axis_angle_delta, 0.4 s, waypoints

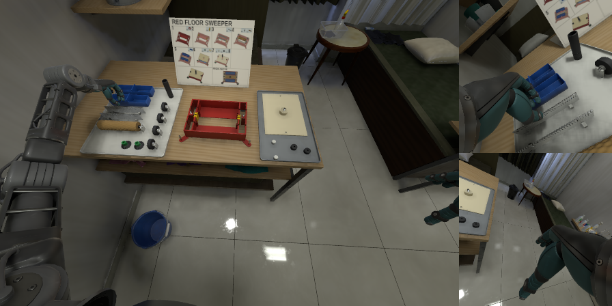R 450 -409 1077, -1 0 -100, 96 -29 -1, 96, tips 15 -12 123, 21 106 124, 4 106 125, -13 107 122. L 594 703 922, 0 0 -100, -97 -26 0, 17, tips 15 -31 125, 23 -63 125, 6 -62 125, -10 -40 66. Base. Head 19 61. Camera 222 21 1445, 45 15 -88, 32 -95 0

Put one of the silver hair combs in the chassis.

right position: 0.0 0.0 0.0
left position: -0.2 0.4 -4.3; rotation: 0.99 -0.02 0.15 0.3; gripper: 1.7; thumb: 0.0 0.0 0.0; index: 0.0 0.0 0.0; middle: 0.0 0.0 0.0; ring: 0.0 0.0 0.0
base: 0.0 0.0 0.0
